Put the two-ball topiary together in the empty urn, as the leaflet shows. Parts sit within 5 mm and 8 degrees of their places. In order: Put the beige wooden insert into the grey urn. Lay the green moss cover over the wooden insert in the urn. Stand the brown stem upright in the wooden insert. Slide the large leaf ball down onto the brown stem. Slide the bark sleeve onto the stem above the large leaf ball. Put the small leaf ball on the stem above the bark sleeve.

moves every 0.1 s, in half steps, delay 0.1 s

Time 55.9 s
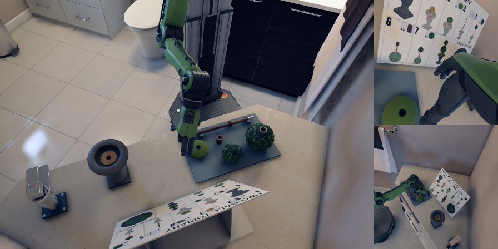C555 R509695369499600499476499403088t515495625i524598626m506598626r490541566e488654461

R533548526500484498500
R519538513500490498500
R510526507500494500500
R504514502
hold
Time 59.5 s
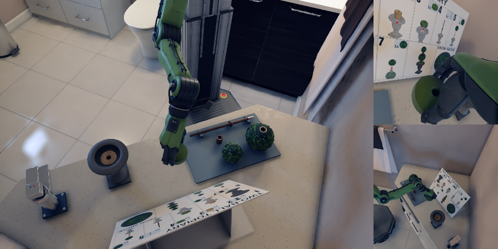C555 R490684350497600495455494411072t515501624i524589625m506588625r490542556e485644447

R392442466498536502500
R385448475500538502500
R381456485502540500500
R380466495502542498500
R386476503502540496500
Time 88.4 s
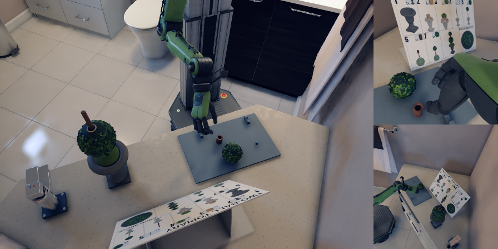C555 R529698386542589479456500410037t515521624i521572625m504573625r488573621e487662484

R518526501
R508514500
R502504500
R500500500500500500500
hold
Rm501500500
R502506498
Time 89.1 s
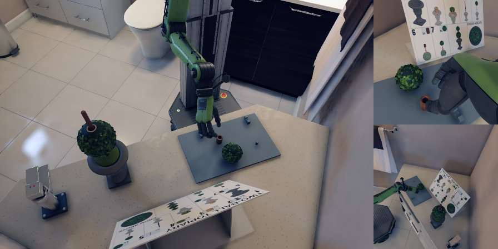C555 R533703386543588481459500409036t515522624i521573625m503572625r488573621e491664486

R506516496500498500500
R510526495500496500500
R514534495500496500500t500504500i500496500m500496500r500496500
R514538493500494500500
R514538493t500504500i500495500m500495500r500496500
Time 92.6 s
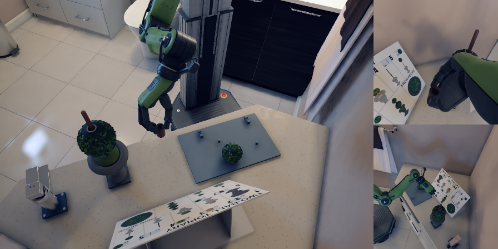C555 R483644350516589457407498462018t516530624i521563625m504563625r487558621e476638444

R405412489500532500500
R402414494500532500500
R398418498500530500500
R402430500500526500500
R410444503498522500500
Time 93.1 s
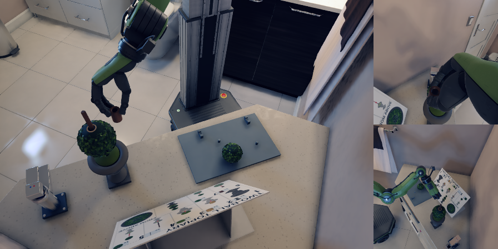C555 R457622347504589454401499489018t516530624i521563625m504563625r487558621e469621435

R422460506498520500500t499508498i500496499m500495498
R436472506498516500500
R456490505498512500500
R472502504500508500500
R488506501
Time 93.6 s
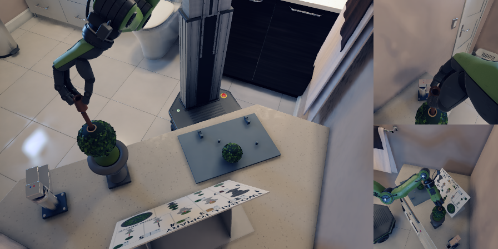C555 R439615348498588453400500504018t515530624i521562625m503563625r487558621e463611433

hold
hold
hold
hold
R500500500502498502500
R500502500506496502500
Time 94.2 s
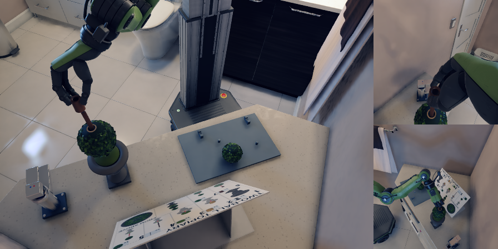C555 R439615348498588453400500504018t515530624i521562625m503563625r487558621e463611433

R502504498510492503500
R502506496512488503500
R502510496510490503500
R502514498508494500500
R502520500504500500500
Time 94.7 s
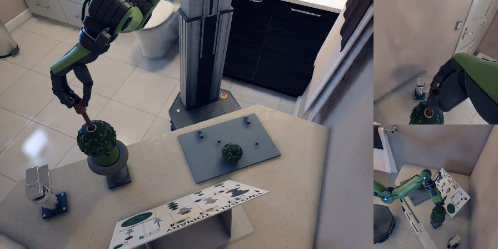C555 R439617348500592461400498497018t515530624i521562625m503563625r487558621e464611433

R502528500
R504542498500504500500
R506554498500504500500
R506560498500504500500
R504558498
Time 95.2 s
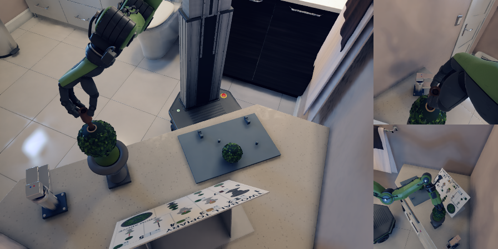C555 R440628348499592462400498499018t515530624i521562625m503563625r487558621e465614434

R502544500500502500500
R500528500
R500514500
hold
hold
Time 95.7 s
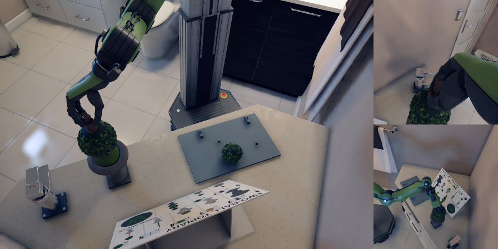C555 R440636347499592462400498500018t515530624i521562625m503563625r487558621e465619436

hold
Rt500504499i500499500m501497499
Rt501500500i500499500m500499500
Rt500498500i500501500m500502500r500502500
Rt500497500i500503500m500503500r500503500
Rt499497500i500504500m500504500r500505500
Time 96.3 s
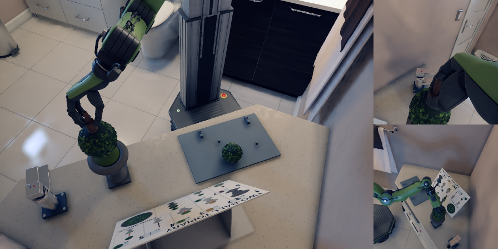C555 R440636347499592462400499500021t516528624i521564625m504565625r487560621e465619436

Rt499496500i500505500m500505500r500509500
Rt500496500i500504500m500504500r500510500
Rt500497500i500503500
hold
hold
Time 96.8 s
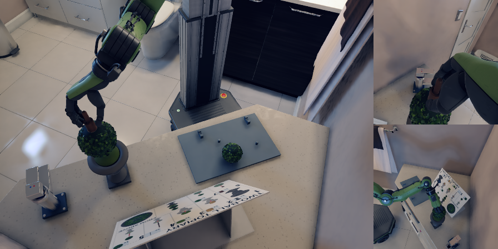C555 R440636347499592462400498500032t515523624i521570625m504570625r487571621e465619436

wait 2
R502488506500502500500
R501476512500504500500t500496500i500505500m500505500r500504500
R501458518500506500500t500487500i500513500m500513500r500512500
R507446522500506500500t500479500i500521500m500520500r501517501
R528436530t500475500i499522500m500523500r501521501
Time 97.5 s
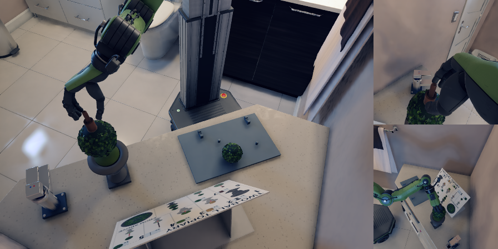C555 R440630350497592462400498503047t515516624i521578625m504578625r487578622e464617436

R556442533498498500500i499516500m500518500r500518500
R588470529498488502500i500510500
R611504518498478500500i500504500
R620536509496470498500
R618552501494468498500
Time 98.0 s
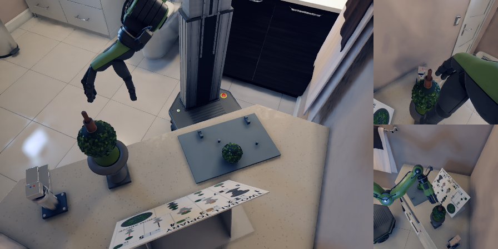C555 R460622357501591459400498493090t515494624i521599625m503599625r487599622e466620436

R614564499494466496500
R608570496494466494500
R606576496492466492500
R604576498491466489500
R604578500491466489500
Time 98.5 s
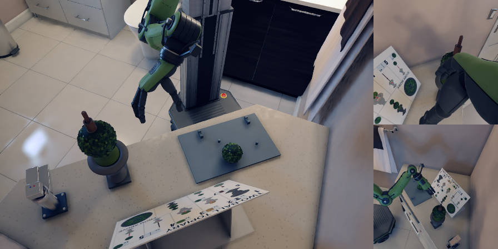C555 R492642356520588456408502461090t515494624i521599625m503599625r487600622e477639444

R602580504489464489500
R600584508489464487500
R599584512487466487500
R597584516487466487500
R597584520487466487500
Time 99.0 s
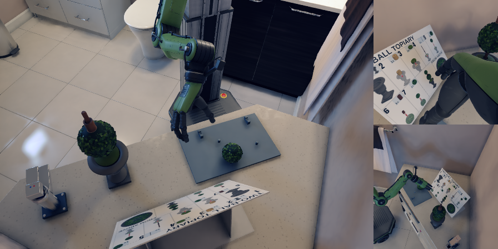C555 R515661358540581457423504436090t515494624i521599625m504599625r487600622e485650455

R595586521487468487500
R593584525485470487500
R585580527485474489500
R573574526486478491500
R555568521490484493500
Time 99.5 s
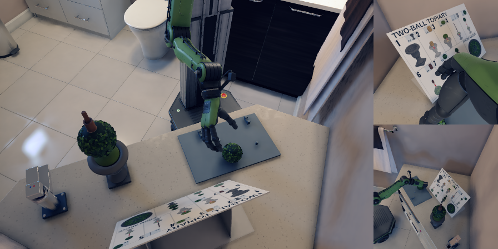C555 R539682364559570461443502418090t515494624i521599625m504599625r487600622e495660470

R537560516494490496500
R520544509496494498500
R508530504
R502516500
R502506500
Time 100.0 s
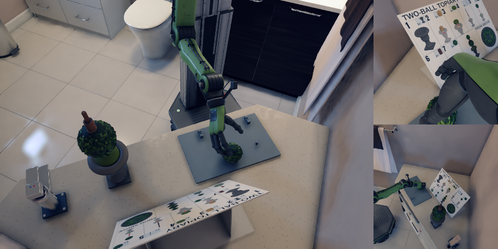C555 R546694367564567462450500414090t515494624i521599625m504599625r487600622e501663476

hold
hold
R500510500500500500500
R500522500
R500542500
R500554498500498500500t500504500i500496500m500496500r500497500
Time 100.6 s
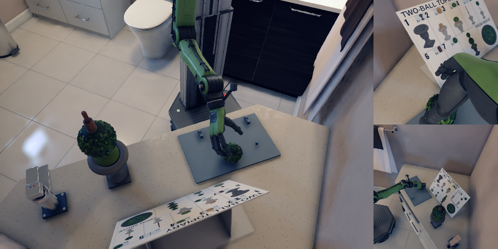C555 R547697367564567463450500414090t515494624i521599625m504599625r487600622e501663476

R500560500t500504501i500498501m500499500r500496500
R500556500t500509501i500496501m501498500r500494500
R498544500t500504500i500496500m500495500
R498530500i500498499m500495500r500496500
R498514500t500501499i500499499m500495500r500496500
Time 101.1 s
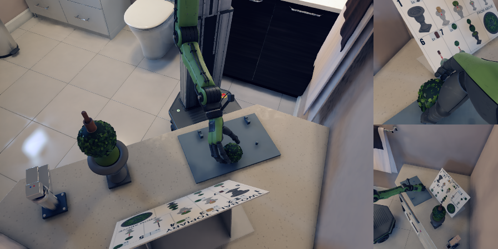C555 R547710367565567463451500413079t515502625i521594626m504596625r487594622e504663474

R500504500t500503500i500497500m500495500r500496500
Rt500504500i500495500m500495500r500496500
Rt499500500i500495500m500501500r500496500
Ri500496500m500501500r500495500
Rt500504500i500499500m500499500r500498500
